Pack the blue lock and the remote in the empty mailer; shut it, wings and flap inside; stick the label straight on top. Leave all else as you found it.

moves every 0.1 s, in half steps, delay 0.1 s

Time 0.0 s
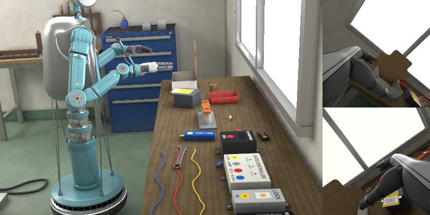C519 R490627782562516577578487439096t515488623i521606624m504606625e384650723 L456634916544512411410503456096t515512623i521394624m504394625e360654906

hold
R506504498499502503500t500505501i500495501m500495500 L508504491503500503500t500494501i500506501m500506500
R515508495493504504500 L523512480508502510500t500489501i500511501m500512500
R525514492488504508500m500495500 L539520466513504521500t500489501i500513501m500512500
R532518489485504513500t500505501i500497501m500499500 L553528457518502530500t500498500i500502500m500499500
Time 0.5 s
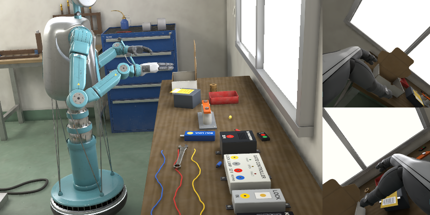C519 R492629782563519575578486438094t515493624i521601625m504602625e386650723 L460636913542517411410499457086t515504624i521404626m504402625e361653907

R534520489482504516500t500501500i500499500m500499500 L559532455520498534500t500488501i500506501m500503500
R534520493480502517500 L556530460521492533500t500497500i500502500m500504500
R530520496482500516500t500498500i500501500 L553530468521488533500t500496500m500505500
R527518499483496518500i500501500 L551526475521484531500t500499500m500501500
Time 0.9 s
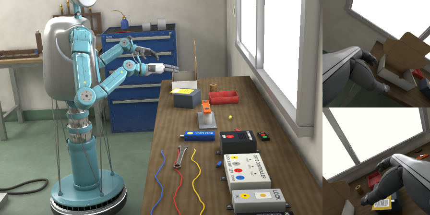C519 R499634780561536570578487438091t515494624i521599626m504601625e396647719 L472643904537540416413484454073t515496625i521409626m504407625e368651912

R524518503483492518500 L549522482522478529500t500483500i500509501m500505500e555496494
R520516504483490518500 L546520487523474526500t500501500i500501500m500502500
R515512508482488516500 L543516490522470522500t500494500i500505500m500504500
R513510513482486516500e553462476 L540510495521468518500t500509499i500496499m500499500
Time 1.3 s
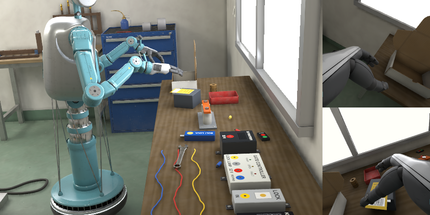C519 R504638780551553568583491445093t515493625i521600626m504601625e408642714 L482649901539560431426475437064t515490625i521413626m504410625e379649912

R509508514482482516500e551460477 L537504496520466516500
R505504515482478516500 L533500498521464514500
R501502516484476514500 L529494499522462510500
R499498517484474514500 L527488498523460505500
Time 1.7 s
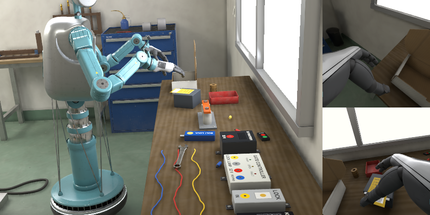C519 R505640784535567566591494458093t515493625i521600626m504601625e419634710 L490650901547574452448479417071t515496624i521410625m504410625e391649907

R494494519485472513500 L522482495522458501500
R492492520485468511500 L518474492522458497500e542488467
R491492518488470508500 L514472491520464496500e536482488
R492492513491476505500 L508476493517472494500e528484495
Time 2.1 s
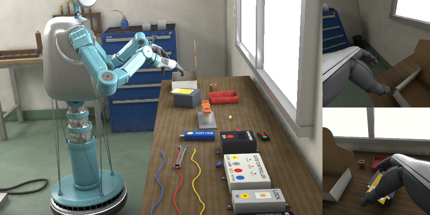C519 R503639787514577563598499479093t515493625i521600626m504601625e427627708 L495646900558579481476494403072t515497624i521410625m504409625e400647899

R495494510494486502500 L503484497511482494500e517492494
R497496505498494501500
hold
hold
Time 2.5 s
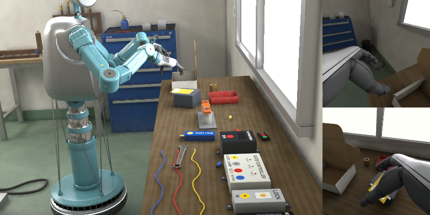C519 R501639789507579561599500488093t515493625i521600626m504601625e430624707 L496643900561578492487500401072t515497624i521410625m504409625e404645899

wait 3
B500497500
B499493500
B498487500
B497482499
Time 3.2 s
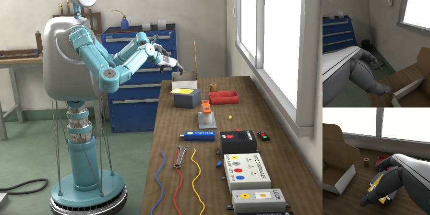C519 R501638788508579561599500488093t515493625i521600626m504601625e430624706 L496643899561579492487500401072t515497624i521410625m504409625e404645897

B497478499
B496474499
B495469499
B495464499
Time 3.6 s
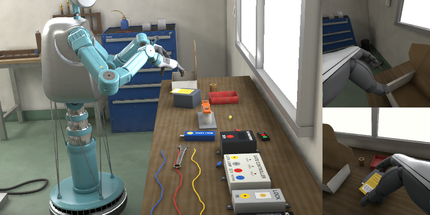C519 R502638778508579561599500488093t515493625i521600626m504601625e430624696 L497643889561579492486500401072t515497624i521410625m504409625e405645888

B494460499
B494456499
B493453499
B492449499
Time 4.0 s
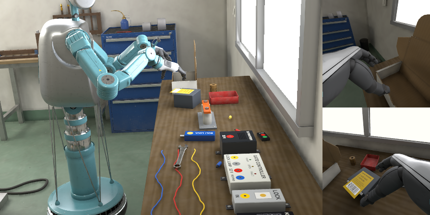C519 R503638760508579561599500487093t515493625i521600626m504601625e431624678 L499643871561579491486500401072t515497624i521410625m504409625e407645870

B492446498
B492443498
B491440498
B491437499
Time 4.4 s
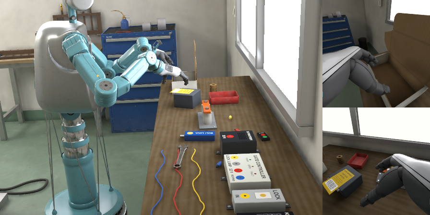C519 R505638735508579561599500487093t515493625i521600626m504601625e432624654 L501643846561579491485500401072t515497624i521410625m504409625e409645845

R499500498 B491435498
B490433498
B490431498
B490430498
